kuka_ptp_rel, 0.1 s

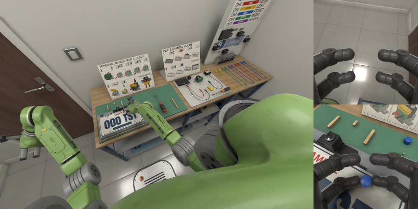R joints -15 -30 73 47 31 -46 78, 601 0 74, 68 40 -61, 51 -86 0, 11, tips 18 -14 131, 18 13 131, -18 16 132, -18 -16 131. L joints 18 -9 58 74 4 -135 -160, 435 499 216, -10 70 -71, 99 15 0, 30, tips 18 23 130, 18 -23 131, -18 -23 130, -18 23 130. Torso joints 785. Base. Camera 98 -27 760, 52 -22 -82, -39 -92 0

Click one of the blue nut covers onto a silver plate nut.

R: PTP_REL {A1 0.11, A2 -0.20, A3 0.29, A4 0.17, A5 0.12, A6 -0.33, A7 0.06}
R: GRIP(11.6)
R: SET_ring({ring_x 0.0, ring_y 1.7, ring_z -0.9})
L: GRIP(29.9)
